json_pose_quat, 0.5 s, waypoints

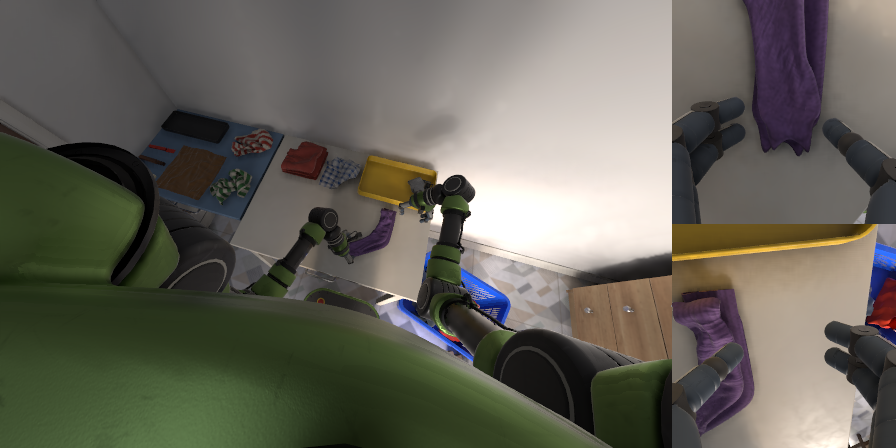R 552 -156 853, 0 0 -100, 1 -100 0, 65, tips 0 -42 145, 12 40 147, -12 40 146. L 356 48 806, 26 -28 -92, -84 -54 -7, 62, tips 0 40 146, 12 -39 147, -12 -39 147. Base. Camera 89 18 1670, 37 12 -92, 31 -95 0
{"right": {"position": [0.552, -0.156, 0.853], "rotation": [0.001, -1.000, -0.007, 0.000], "gripper": 0.065, "thumb": [0.000, -0.042, 0.145], "index": [0.012, 0.040, 0.147], "middle": [-0.012, 0.040, 0.146]}, "left": {"position": [0.356, 0.048, 0.806], "rotation": [0.063, 0.859, -0.473, 0.184], "gripper": 0.062, "thumb": [0.000, 0.040, 0.146], "index": [0.012, -0.039, 0.147], "middle": [-0.012, -0.039, 0.147]}, "base": [0.000, 0.000, 0.000]}

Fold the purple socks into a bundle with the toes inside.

{"right": {"thumb": [0.000, -0.041, 0.145]}, "left": {"position": [0.355, 0.048, 0.786], "rotation": [0.063, 0.859, -0.473, 0.183], "gripper": 0.064, "thumb": [0.000, 0.041, 0.146], "middle": [-0.012, -0.040, 0.147]}}
